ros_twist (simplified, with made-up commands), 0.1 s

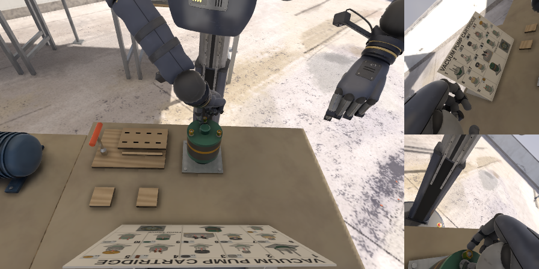R 360 63 997, -3 1 -100, -94 34 3, 8, tips 16 30 124, 15 63 126, 6 44 74, -10 40 66, -22 39 59. L 419 370 1150, 1 0 -100, -91 42 -1, 15, tips 17 -26 106, 17 -68 108, 7 -44 74, -10 -40 66, -21 -39 59. Base. Camera 865 143 1490, -65 -11 -75, -23 97 6

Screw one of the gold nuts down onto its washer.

right_twist: {linear: {x: 0.000, y: 0.000, z: 0.000}, angular: {x: 0.00, y: 0.00, z: 0.00}}
right_gripper: {position: 0.008}
right_thumb: {thumb_x: 0.000, thumb_y: 0.000, thumb_z: 0.000}
right_index: {index_x: 0.000, index_y: 0.000, index_z: 0.000}
right_middle: {middle_x: 0.000, middle_y: 0.000, middle_z: 0.000}
right_ring: {ring_x: 0.000, ring_y: 0.000, ring_z: 0.000}
right_little: {little_x: 0.000, little_y: 0.000, little_z: 0.000}
left_twist: {linear: {x: 0.000, y: 0.000, z: 0.000}, angular: {x: 0.00, y: 0.00, z: 0.00}}
left_gripper: {position: 0.015}
left_thumb: {thumb_x: 0.000, thumb_y: 0.000, thumb_z: 0.000}
left_index: {index_x: 0.000, index_y: 0.000, index_z: 0.000}
left_middle: {middle_x: 0.000, middle_y: 0.000, middle_z: 0.000}
left_ring: {ring_x: 0.000, ring_y: 0.000, ring_z: 0.000}
left_little: {little_x: 0.000, little_y: 0.000, little_z: 0.000}
cmd_vel: {linear: {x: 0.000, y: 0.000}, angular: {z: 0.00}}
